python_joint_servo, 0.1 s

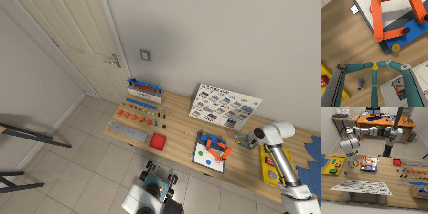R joints 121 61 -94 98 99 -99 2, 639 -386 898, 1 0 -100, 81 59 1, 12, tips 0 -10 198, 11 7 199, -12 7 199. Torso joints 179. Base. Camera 243 22 1677, 43 24 -87, 47 -88 -1
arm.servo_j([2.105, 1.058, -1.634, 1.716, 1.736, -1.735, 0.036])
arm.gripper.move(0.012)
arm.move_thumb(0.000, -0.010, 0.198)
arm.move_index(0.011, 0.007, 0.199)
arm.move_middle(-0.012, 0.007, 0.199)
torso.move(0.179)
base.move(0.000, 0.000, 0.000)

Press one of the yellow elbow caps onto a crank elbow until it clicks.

arm.servo_j([2.165, 1.099, -1.609, 1.868, 1.807, -1.792, 0.072])
arm.gripper.move(0.000)
arm.move_thumb(0.000, 0.000, 0.195)
arm.move_index(-0.005, -0.001, 0.192)
arm.move_middle(0.005, -0.002, 0.192)
